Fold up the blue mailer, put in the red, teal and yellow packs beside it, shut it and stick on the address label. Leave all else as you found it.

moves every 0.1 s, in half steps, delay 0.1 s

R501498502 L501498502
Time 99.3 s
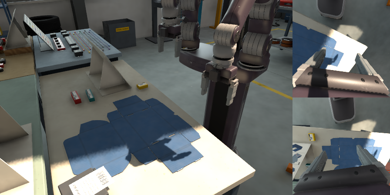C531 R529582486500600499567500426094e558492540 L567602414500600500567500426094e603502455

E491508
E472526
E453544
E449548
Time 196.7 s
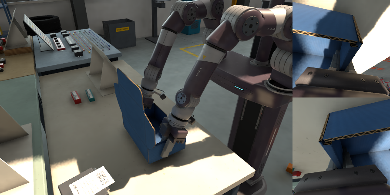C531 R487644441463591482545500410013e544535477 L514644386463591481545500411013e574533409

hold
hold
hold
hold
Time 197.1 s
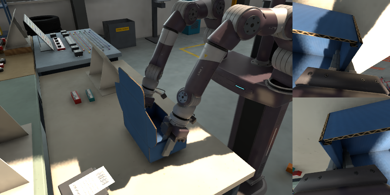C531 R487643442462591481545500411013e544536477 L515644387463591481545500411013e574533409

hold
R503508499 L502506505
R504520497 L500520504
R502520496 L500520504
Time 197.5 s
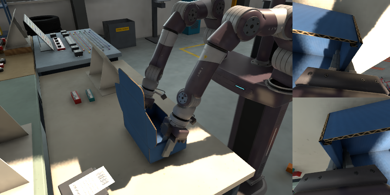C531 R487645442462591481545500411013e544536476 L515645387463591481545500411013e574534409

R502512496499500502519 L500512504499500502519
R501504498 L500504504
hold
L502498501502502501500
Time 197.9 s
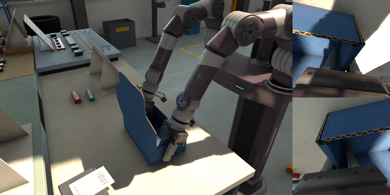C531 R487647441462590481545500411032e544540476 L515648387462590480545500411032e574538410

R502496501 L502496501
R502480501 L502480501
R502464501 L502462501
R504464502502500496500 L502462501502500496500
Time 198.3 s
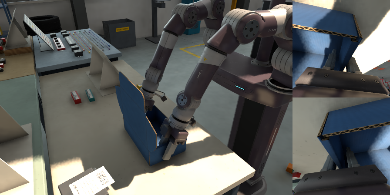C531 R487645441462590481545500411032e544539477 L515645387462590481544500410032e574536409

R505472503505500491500 L504474502504500493500
R504480502505500489500 L503480499503500490500
R504480502505500489500 L504480500504500488500
R505478503505502491500 L510480503505500489500
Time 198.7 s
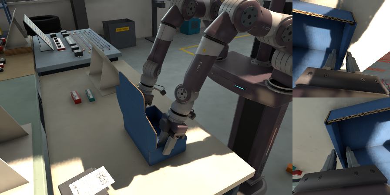C531 R488639442467593484545500411032e541530475 L515639387467593483544500410032e570527408

R509476505505502491500 L511478505505500491500
R511464505508500484500 L509464505507500486500
R512446506513500475540 L510446507512500477500
R511442530510500476540 L507452508513502480500
